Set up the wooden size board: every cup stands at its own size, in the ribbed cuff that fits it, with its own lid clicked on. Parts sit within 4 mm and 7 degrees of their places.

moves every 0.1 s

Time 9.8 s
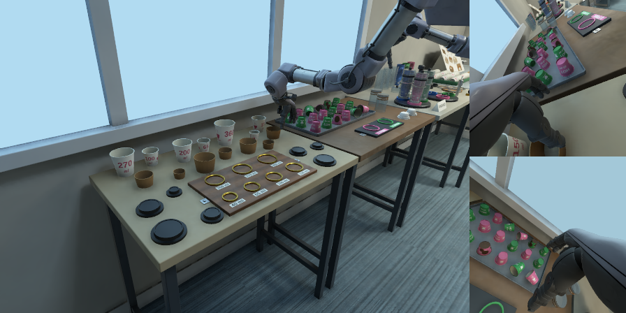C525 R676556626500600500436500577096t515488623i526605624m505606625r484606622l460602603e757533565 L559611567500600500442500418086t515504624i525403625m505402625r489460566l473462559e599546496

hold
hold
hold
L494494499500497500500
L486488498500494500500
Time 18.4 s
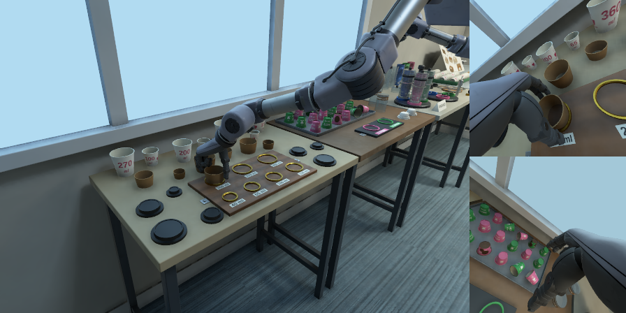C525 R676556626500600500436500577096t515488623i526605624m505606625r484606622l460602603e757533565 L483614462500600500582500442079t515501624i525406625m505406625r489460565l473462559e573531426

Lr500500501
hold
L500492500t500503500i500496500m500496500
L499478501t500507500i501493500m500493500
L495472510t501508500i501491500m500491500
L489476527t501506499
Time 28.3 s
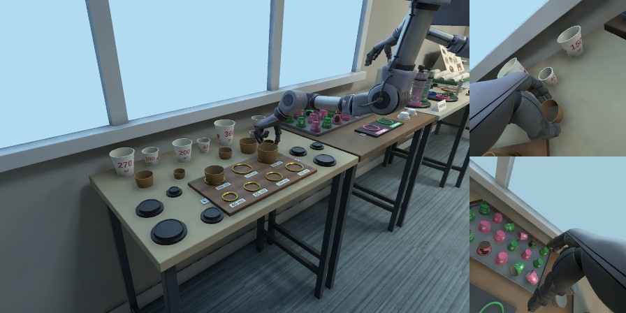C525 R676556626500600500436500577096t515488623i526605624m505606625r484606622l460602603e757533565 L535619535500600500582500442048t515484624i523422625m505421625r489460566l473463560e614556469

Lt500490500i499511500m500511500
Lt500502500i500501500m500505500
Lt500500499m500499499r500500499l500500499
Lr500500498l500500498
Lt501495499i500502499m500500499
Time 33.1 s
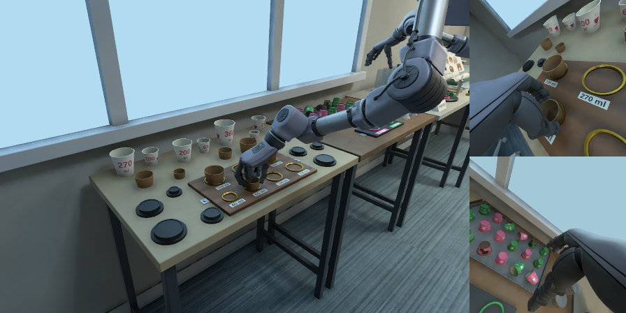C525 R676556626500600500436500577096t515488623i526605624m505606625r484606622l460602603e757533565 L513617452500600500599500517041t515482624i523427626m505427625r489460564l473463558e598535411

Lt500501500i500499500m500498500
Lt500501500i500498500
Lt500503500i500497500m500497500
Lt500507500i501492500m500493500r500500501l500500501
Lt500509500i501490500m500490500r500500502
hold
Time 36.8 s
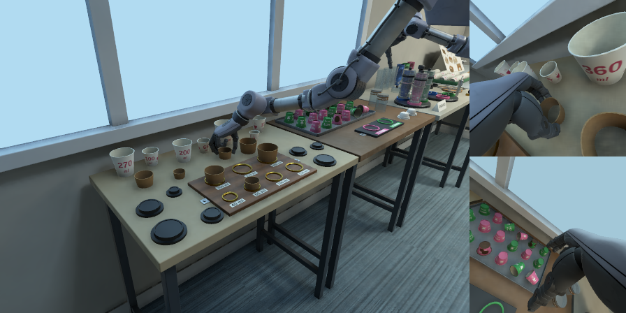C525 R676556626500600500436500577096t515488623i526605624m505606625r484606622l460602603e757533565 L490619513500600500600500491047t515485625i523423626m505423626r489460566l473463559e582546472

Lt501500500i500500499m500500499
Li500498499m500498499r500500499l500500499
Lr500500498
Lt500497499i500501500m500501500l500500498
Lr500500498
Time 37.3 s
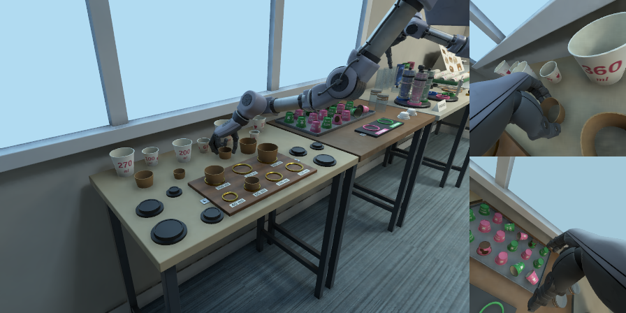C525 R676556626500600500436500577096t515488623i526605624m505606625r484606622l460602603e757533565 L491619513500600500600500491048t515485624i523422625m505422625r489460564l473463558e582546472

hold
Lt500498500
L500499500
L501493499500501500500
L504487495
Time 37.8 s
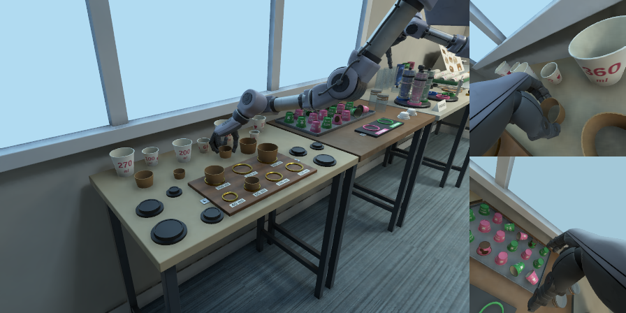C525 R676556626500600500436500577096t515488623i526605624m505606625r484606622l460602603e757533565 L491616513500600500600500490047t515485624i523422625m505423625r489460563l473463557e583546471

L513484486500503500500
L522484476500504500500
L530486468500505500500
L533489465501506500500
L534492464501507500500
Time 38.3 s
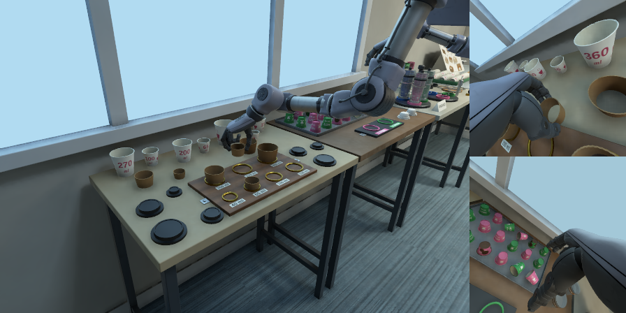C525 R676556626500600500436500577096t515488623i526605624m505606625r484606622l460602603e757533565 L504609498499600500598501482047t515485624i523422625m505423625r489460563l473463557e592549447

L534494463500506499500
L535496462500506499500
L535498462500506499500
L535501462500506500500
L535502463500506500500
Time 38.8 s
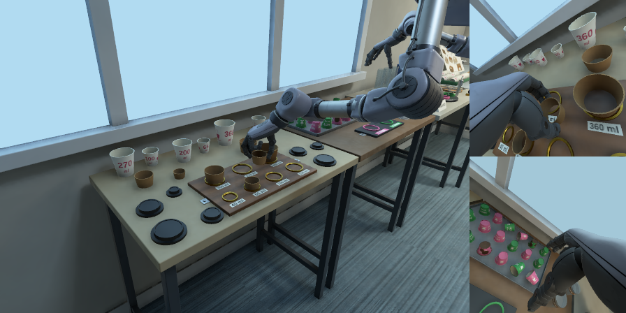C525 R676556626500600500436500577096t515488623i526605624m505606625r484606622l460602603e757533565 L523608478499600500596501471047t515485624i523423625m505423625r489460563l473463557e602540417

L531506467500505499500
L525508473500504499500
L516510482500503500500
L509510491
L503506497
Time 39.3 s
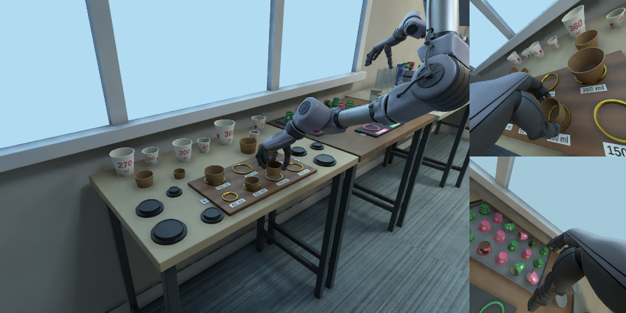C525 R676556626500600500436500577096t515488623i526605624m505606625r484606622l460602603e757533565 L532612468500600500594500466047t515485624i523423625m505423625r489460563l473463557e607532404

L501502499
hold
hold
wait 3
L500504500
L500508500
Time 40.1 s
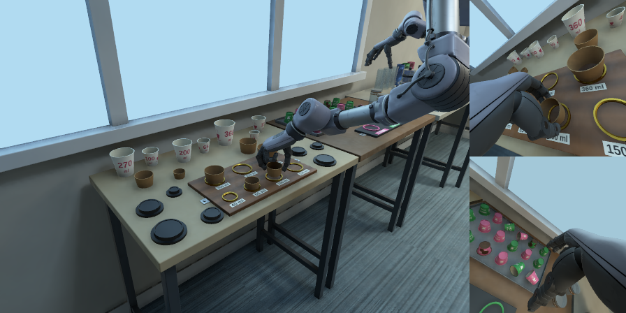C525 R676556626500600500436500577096t515488623i526605624m505606625r484606622l460602603e757533565 L532613467500600500594500466047t515485624i523423625m505423625r489460563l473463557e608532405

L500506501
hold
hold
hold
L500503500t500499500
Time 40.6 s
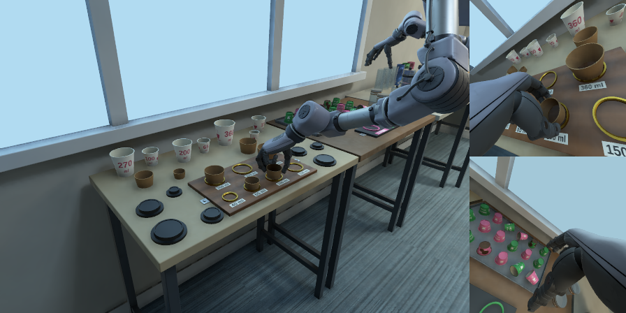C525 R676556626500600500436500577096t515488623i526605624m505606625r484606622l460602603e757533565 L532614467500600500594500466047t515485624i523423625m505423625r489460563l473463557e609533406

L500506500
L500505500t500501500i500499500m500499500
hold
Lt500501500i500498500m500498500
Lt500502500i500498500m500498500
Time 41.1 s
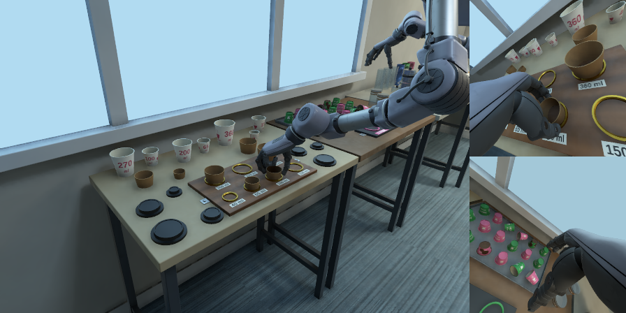C525 R676556626500600500436500577096t515488623i526605624m505606625r484606622l460602603e757533565 L532616467500600500594500466050t515486624i523421625m505421625r489460563l473463557e609535407

Lt500504500i500497500m500497500
Lt500507500i501494500m500493500r500500501l500500501
Lt500508500i501492500m500491500r500500502
Li501493500l500500502
Lt500503500r500500502
L500497500t500499500i500499500m500499500
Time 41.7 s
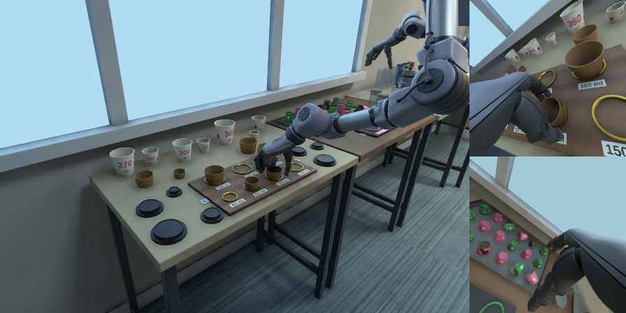C525 R676556626500600500436500577096t515488623i526605624m505606625r484606622l460602603e757533565 L532616467500600500594500466068t515495624i524412625m505412625r489460565l473463559e609534407

L499484501t500503500i500497500m500497500
L498471505500501500500t500506500i501494500m500494500
L493470520500504500500t500510500i501491500m500491500
L488477536500505500500t500510500i501492500m500490500
L486483547501506500500i501494500
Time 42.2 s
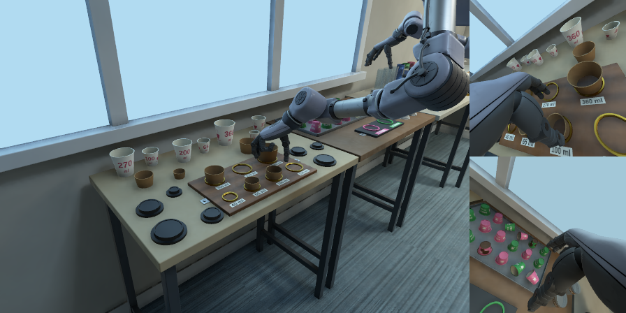C525 R676556626500600500436500577096t515488623i526605624m505606625r484606622l460602603e757533565 L530604475499600500592500462086t515504624i525403625m505403626r489460566l473463559e604533406

L485488549500506500500
L484493548500506500500
L484495549500506499500
L483497550500506500500
L484500549500506500500
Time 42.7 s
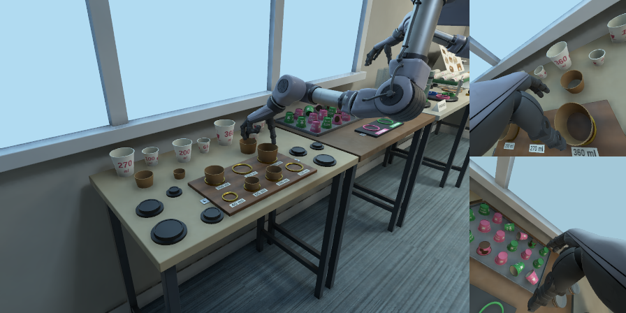C525 R676556626500600500436500577096t515488623i526605624m505606625r484606622l460602603e757533565 L521600501500600500588500452092t515507624i525400625m505399625r489460566l473463559e601548432

L484504549500506500500
L484507547500506500500
L486513541500505501500
L490517531500504501500
L495517518
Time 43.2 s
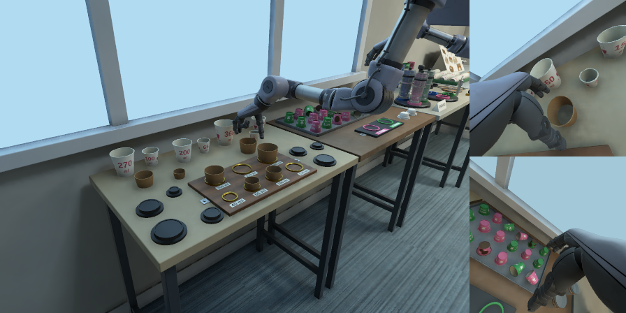C525 R676556626500600500436500577096t515488623i526605624m505606625r484606622l460602603e757533565 L514606524500600500582500443092t515507624i525400625m505399625r489460566l473463559e597552459

L497513509501501500500
L499508502
hold
hold
hold
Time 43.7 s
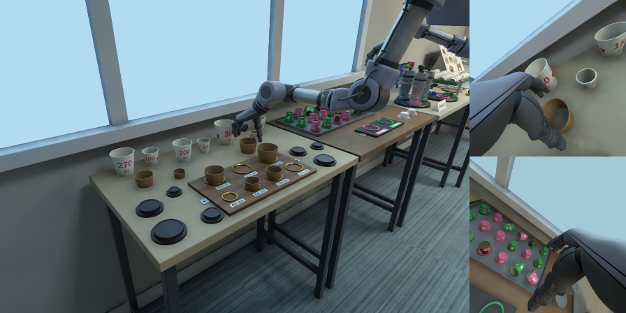C525 R676556626500600500436500577096t515488623i526605624m505606625r484606622l460602603e757533565 L513609527500600500582500443092t515507624i525400625m505399625r489460566l473463559e596552462

hold
hold
hold
L499500499
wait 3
L500510500t500498500i500502500m500501500
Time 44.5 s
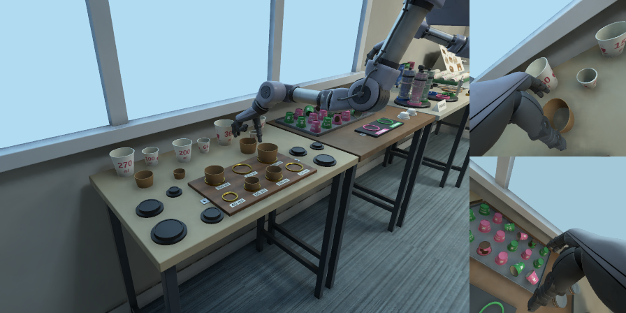C525 R676556626500600500436500577096t515488623i526605624m505606625r484606622l460602603e757533565 L513609526500600500582500443092t515507624i525400625m505399625r489460566l473463559e596552462

L500518499t500494500i499506500m500505500
L500516499t500491500i499509500m500508500
L500507500t500490500i499510500m500511500
Lt500489500i499510500m500511500
Lt500489500i499511500m500511500
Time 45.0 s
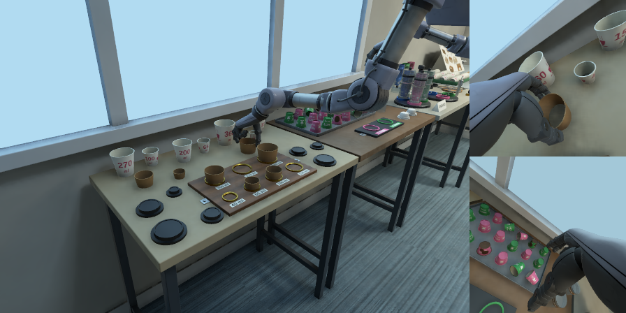C525 R676556626500600500436500577096t515488623i526605624m505606625r484606622l460602603e757533565 L513615526500600500582500443069t515495624i524412625m505411625r489460566l473463559e596552464

Lt500489500i499510500m500511500
Lt500499500i500501500m500499500
Li500499500r500500499l500500499
Lr500500498
Lt501497500i500501500m500501500l500500498
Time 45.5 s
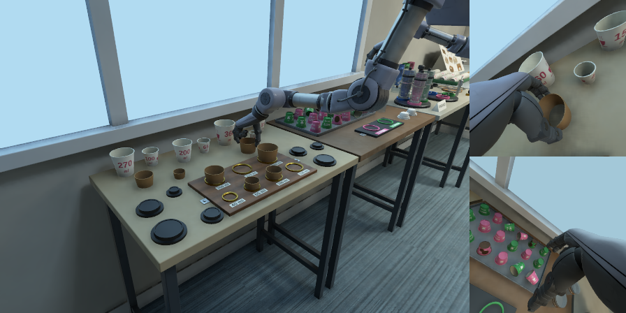C525 R676556626500600500436500577096t515488623i526605624m505606625r484606622l460602603e757533565 L513615526500600500582500443065t515494624i524414625m505413626r489460565l473463559e596552464

hold
Lr500500499
Li500502500
L499498500t500498500
L499491499500502500500
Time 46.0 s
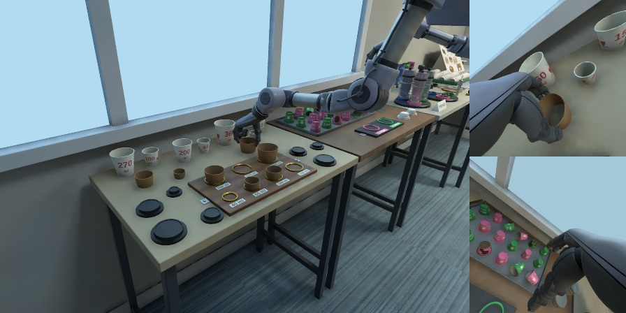C525 R676556626500600500436500577096t515488623i526605624m505606625r484606622l460602603e757533565 L513614526500600500582500442064t515493624i524414625m505414626r489460564l473463557e596552464

L499482495500504500500
L498476484500508500500
L496473471500511500500
L494476460500513500500
L493481454500515500500
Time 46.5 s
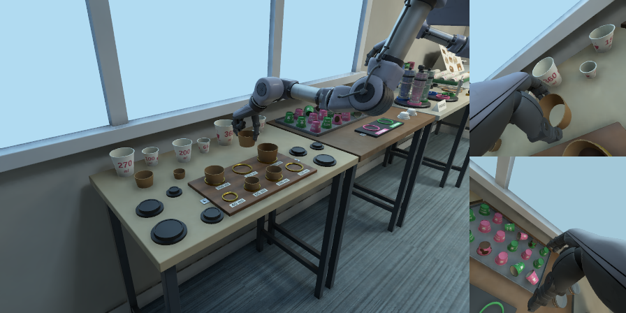C525 R676556626500600500436500577096t515488623i526605624m505606625r484606622l460602603e757533565 L511602513499600500570501429064t515493624i524414625m505414626r489460564l473463557e591549447

L492488449500515499500
L492494447500515499500
L492501448500515500500
L492507451500514500500
L494514461500512499500
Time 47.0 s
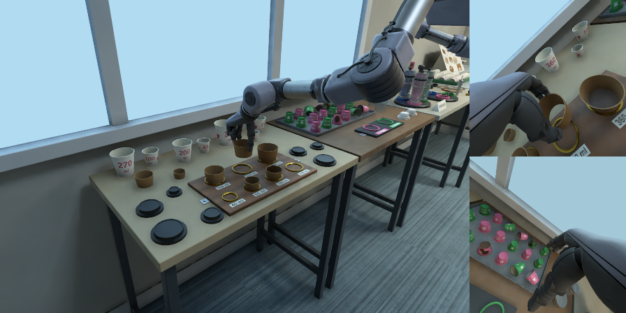C525 R676556626500600500436500577096t515488623i526605624m505606625r484606622l460602603e757533565 L507602486499600500548500412064t515493624i524414625m505414626r489460564l473463557e579530418

L496518473500509499500
L498517487500505500500
L499513495500503500500
L500507499
hold
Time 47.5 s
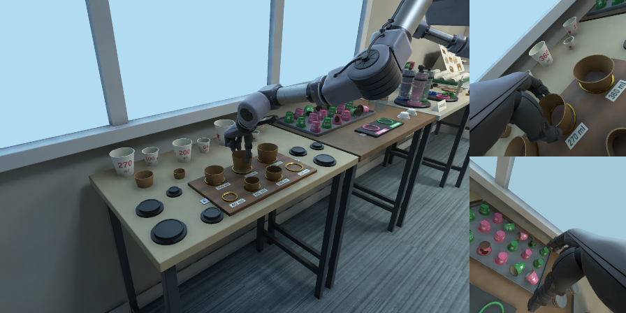C525 R676556626500600500436500577096t515488623i526605624m505606625r484606622l460602603e757533565 L506609481500600500542500409064t515493624i524414625m505414626r489460564l473463557e577529418

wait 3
L500500500
hold
hold
L500504500
L500507500
L500506501
hold
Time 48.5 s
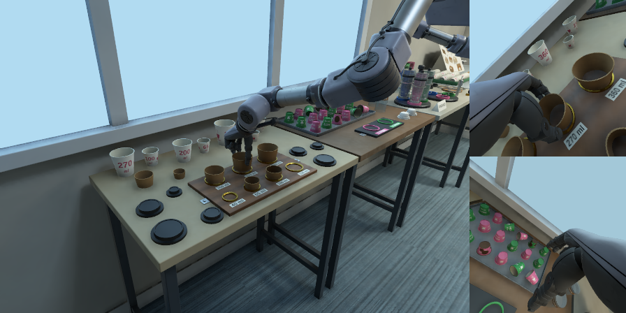C525 R676556626500600500436500577096t515488623i526605624m505606625r484606622l460602603e757533565 L506611481500600500542500409064t515493624i524414625m505414626r489460564l473463557e578530420

hold
hold
L500503500t499499500i500501500
L500506500
L500505500t500501500i500499500m500499500
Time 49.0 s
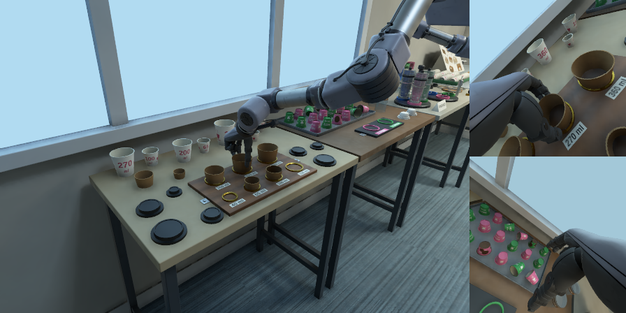C525 R676556626500600500436500577096t515488623i526605624m505606625r484606622l460602603e757533565 L506612481500600500542500409064t514493624i524414625m505414626r489460564l473463557e578531421

hold
Lt501501500i500498500m500498500
Lt500502500m500498500
Lt500504500i500497500m500496500
Lt500507500i501494500m500493500r500500501l500500501
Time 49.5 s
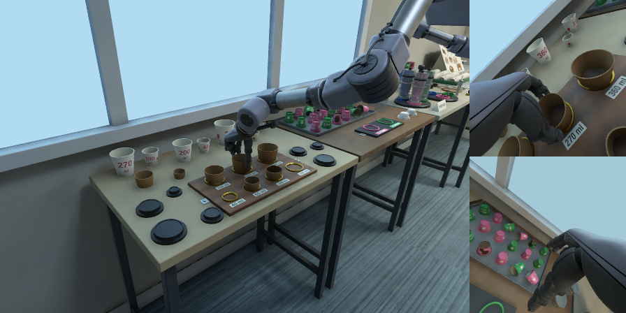C525 R676556626500600500436500577096t515488623i526605624m505606625r484606622l460602603e757533565 L506612481500600500542500409070t515496624i524411625m505411626r489460564l473463557e578531421

Lt500509500i501491500m500491500r500500502
Ll500500502
hold
L500497500t500498500i500502500m500502500r500500501
L502484501500502500500t500493500i499506500m500506500
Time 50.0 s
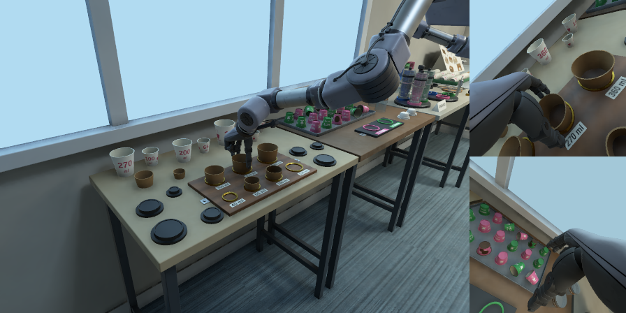C525 R676556626500600500436500577096t515488623i526605624m505606625r484606622l460602603e757533565 L506611481500600500541500409083t515503624i525405625m505404626r489460566l473463559e578531421

L508472505500504500500t500490500i499510500m500509500
L523475516500509500500t500489500i499510500m500511500
L539486527500515500500t500498500i500501500m500501499r500500499
L547497532500517499500t501500500i500501500m500500499r500500501
L547500533500517499500t500498500i500502500m500502500r500500501
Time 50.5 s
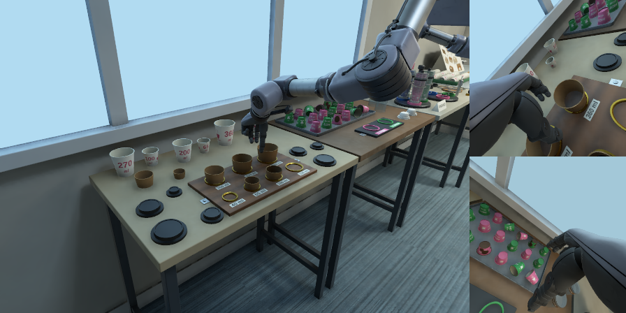C525 R676556626500600500436500577096t515488623i526605624m505606625r484606622l460602603e757533565 L522603492500600499520499402068t515495624i524412626m505411625r489460566l473463559e580529415

L546502532500517500500t500498500i500501500m500502500r500500501
L546503532501517500500r500500498l500500499
L547505532501517499500t500499500i500502500m500502500r500500499l500500501
L545505532500517499500t500498500i500501500m500501500l500499500
L546506533500518499500r500500499l500500499
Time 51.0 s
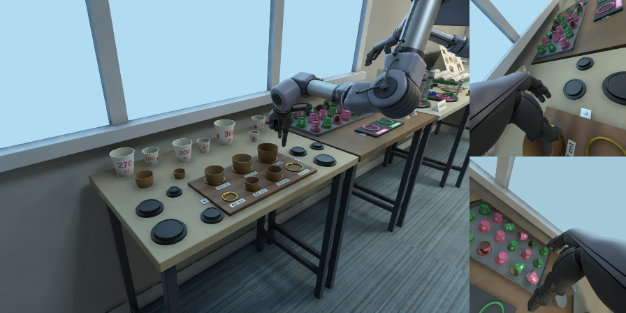C525 R676556626500600500436500577096t515488623i526605624m505606625r484606622l460602603e757533565 L547605509500600500489500401061t515492624i524415626m505415625r489460565l473462559e595543425

L546507533500517500500i500501500m500501500r500500501l500500499
L547509532500517500500t500498500r500500499
L545509531500517499500t500499500r500500501l500500501
L544510531500517499500t500498500m500501500
L544511532500517500500t499500500
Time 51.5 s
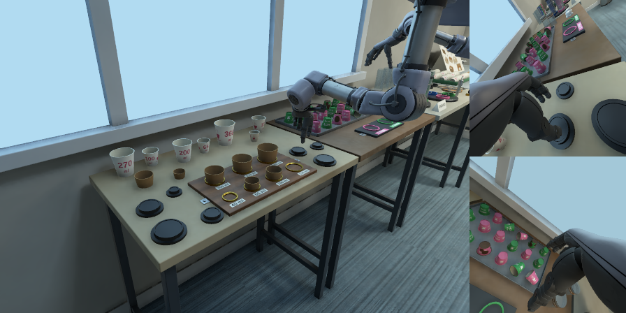C525 R676556626500600500436500577096t515488623i526605624m505606625r484606622l460602603e757533565 L572610526500600500458500409059t515490624i524416626m505416625r489460566l473462559e615554448

L541514529500516500500t500501500
L535514524500513499500t500501500
L523513516500509500500
L513511509500505500500
L505507503
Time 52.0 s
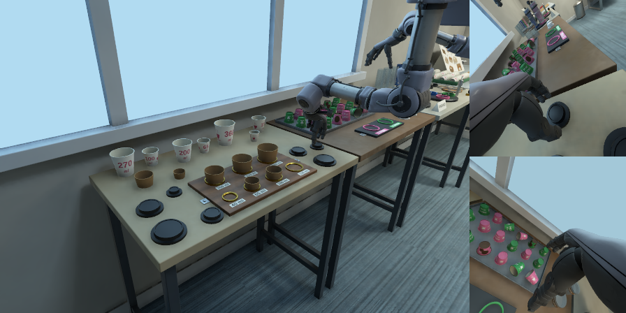C525 R676556626500600500436500577096t515488623i526605624m505606625r484606622l460602603e757533565 L586617536500600500442500418059t515490624i524416626m505416625r489460566l473462559e627556464

L502503501
hold
hold
hold
L500508499t500497500i500503500m500503500
L500514499t500493500i499507500m500507500
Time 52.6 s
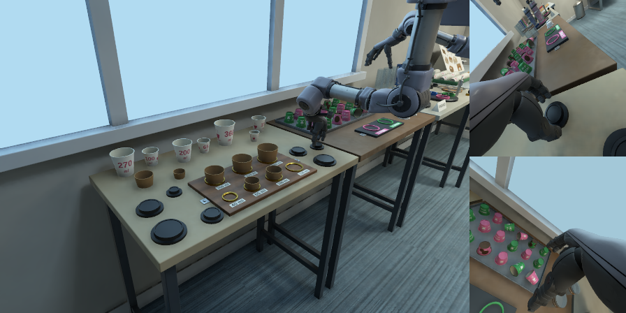C525 R676556626500600500436500577096t515488623i526605624m505606625r484606622l460602603e757533565 L586619535500600500442500418057t515489625i524417626m505418625r489460566l473462559e627556465

L500512500t500490500i499510500m500510500
L500505501t500489500i499511500m500511500
Lt500489500i499511500m500511500
Lt500497500i499511500m500499500
L500501499t500500499i499506500m500501500
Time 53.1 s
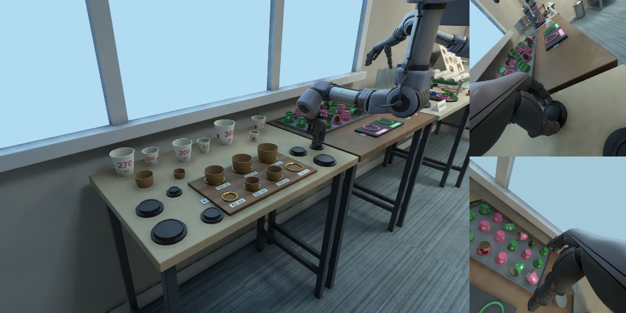C525 R676556626500600500436500577096t515488623i526605624m505606625r484606622l460602603e757533565 L586621536500600500442500418039t515482625i523429626m505426626r489460566l473462559e627556465

Lt500495499i500503499m500503499r500500499l500500499
Lt501490498i500504498m500506498r500500497l500500497
hold
Lr500500497
Lr500500497l500500498
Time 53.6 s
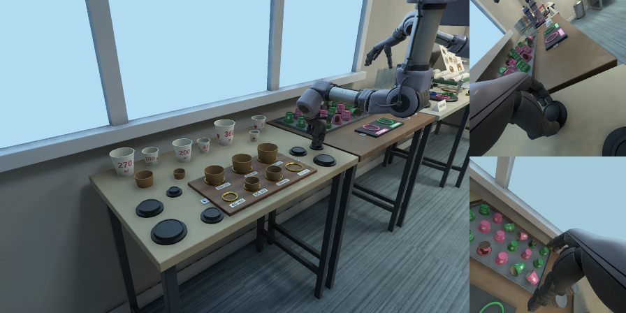C525 R676556626500600500436500577096t515488623i526605624m505606625r484606622l460602603e757533565 L586621536500600500442500418039t515482624i523429625m505427625r489460563l473462557e627556465

L500499500l500500498
L500493500r500500497l500500498
L500485500r500499497l500500498
L499475500
L498467500r500499497l500499498
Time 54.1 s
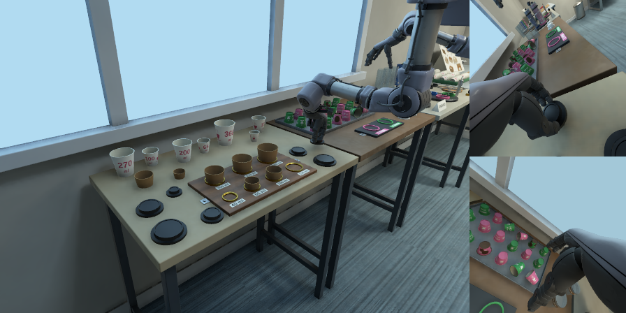C525 R676556626500600500436500577096t515488623i526605624m505606625r484606622l460602603e757533565 L586613536500600500442500418039t515482624i523429625m505427625r488459558l473462554e628556465

L495463501
L491463502
L487473502r500499499l500499498
L485484502
L490493502
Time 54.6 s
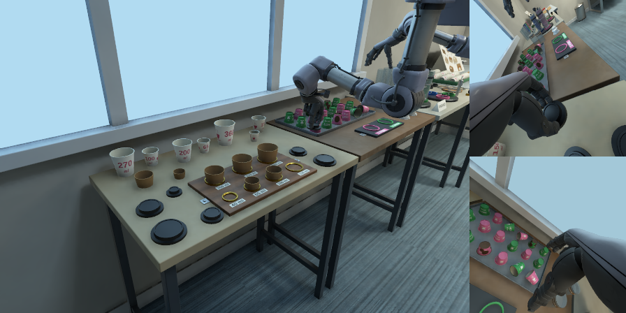C525 R676556626500600500436500577096t515488623i526605624m505606625r484606622l460602603e757533565 L580599536500600500442500418039t515482624i523429625m505427625r488458556l472461551e623556465

hold
hold
hold
B500501500
B502506500
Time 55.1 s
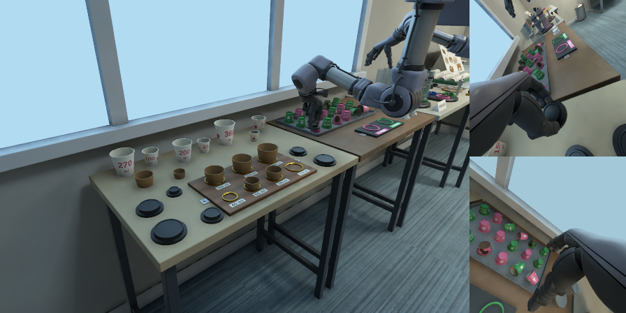C525 R676556626500600500436500577096t515488623i526605624m505606625r484606622l460602603e757533565 L580599537500600500442500418039t515482624i523429625m505427625r488458556l472461551e622556465

B507516500
L498499499 B512529500
B517540500
B521548500
B524555500
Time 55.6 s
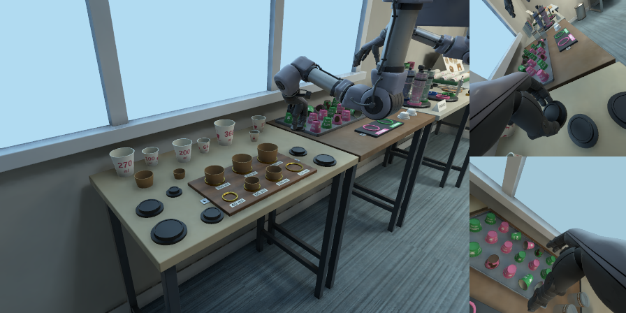C525 R656556620500600500436500577096t515488623i526605624m505606625r484606622l460602603e740533560 L560599531500600500442500418039t515482624i523429625m505427625r488458556l472461551e605556460

B525558500
B525559500
B524558500
B523555500
B521548500
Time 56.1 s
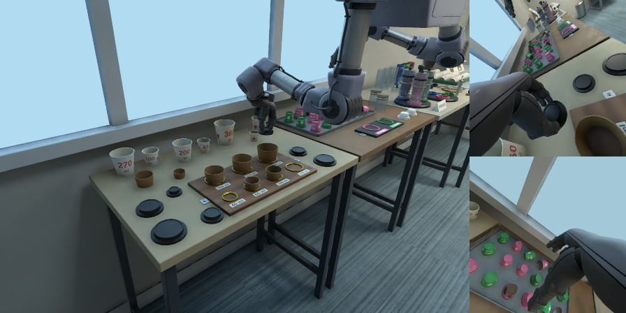C525 R624556610500600500436500577096t515488623i526605624m505606625r484606622l460602603e708533550 L528599521500600500442500418039t515482624i523429625m505427625r488458556l472461551e573556450

B517540500
B512529500
B508518500
B503507500
hold
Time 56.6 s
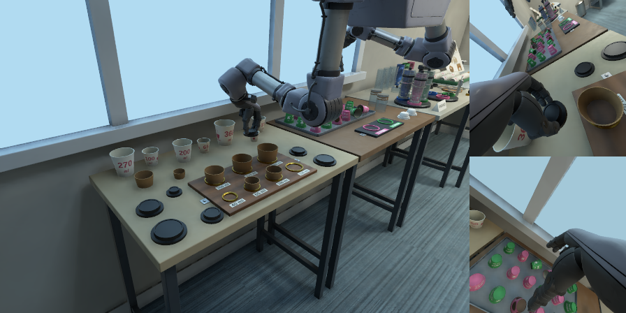C525 R612556607500600500436500577096t515488623i526605624m505606625r484606622l460602603e693533546 L516599517500600500442500418039t515482624i523429625m505427625r488458556l472461551e558556446

hold
hold
hold
hold
hold
L498497500500497500500
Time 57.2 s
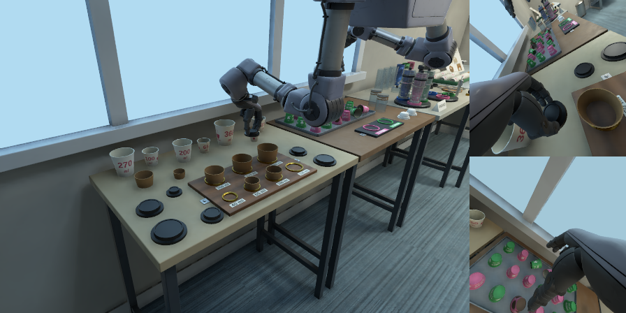C525 R613556607500600500436500577096t515488623i526605624m505606625r484606622l460602603e694533546 L517599517500600500442500418039t515482624i523429625m505427625r488458556l472461551e559556446

L496493501500493500500
L491491501500488500500
L485492502500485500500
L480494503500483500500
L479495504500482500500
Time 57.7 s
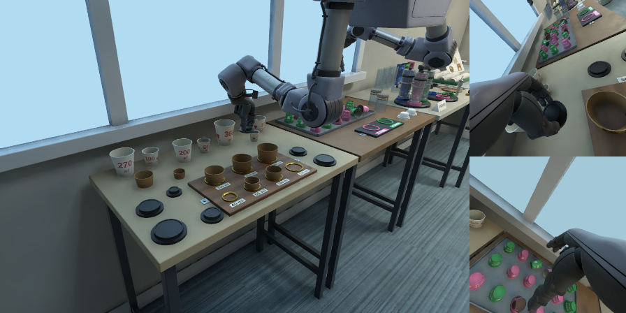C525 R612556607500600500436500577096t515488623i526605624m505606625r484606622l460602603e694533546 L510595518500600500462500407039t515482624i523429625m505427625r488458556l472461551e557556444

L479497504500481500500
L478498503500481501500
L478500503500481501500
L478500504500482500500
L478501504500481500500
